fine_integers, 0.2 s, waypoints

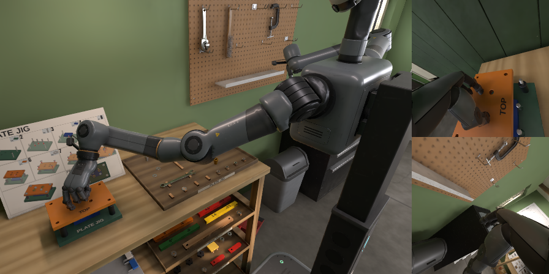R 475 -469 296, -5 -36 -93, 49 -82 29, 96, tips 17 -13 122, 29 106 123, 6 107 125, -18 107 121. L 484 705 109, -1 -1 -100, 58 -81 0, 25, tips 17 -19 123, 26 -75 125, 6 -45 64, -14 -43 56. Base. Camera -226 828 687, 64 -59 -49, -67 -74 1
47466,-46886,29640,27002,6982,-2036,9600,1686,-1275,12192,2906,10601,12348,560,10704,12460,-1797,10684,12107,48380,70465,10948,29851,9532,-168,2466,1716,-1872,12341,2605,-7462,12493,560,-4513,6378,-1354,-4263,5647,0,0,0

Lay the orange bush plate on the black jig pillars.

47451,-46938,29607,26996,6975,-2060,9600,1682,-1267,12195,2905,10593,12351,560,10697,12462,-1797,10676,12109,49532,69952,10988,29863,9537,-135,983,2150,-4453,11650,2414,-4957,11783,560,-4518,6374,-1343,-4267,5639,44,6,3
